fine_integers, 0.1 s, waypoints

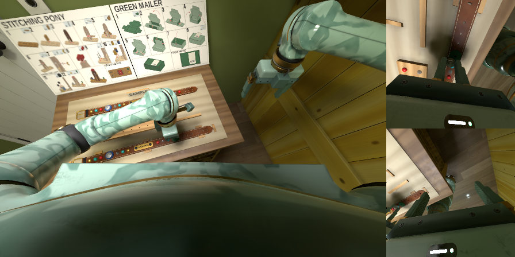R 409 -241 1028, -1 0 -100, 0 -100 0, 110. L 307 87 903, 0 1 -100, -96 -28 0, 21. Base. Camera 109 0 1398, 40 0 -91, 0 -100 0
40865,-24051,102788,-31395,14,178,11000,30698,8698,90279,-25061,18873,63,2099,0,0,0

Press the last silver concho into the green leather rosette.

40859,-24013,102804,-31417,0,5,11000,29964,7695,90202,-25137,18868,95,0,2,12,2
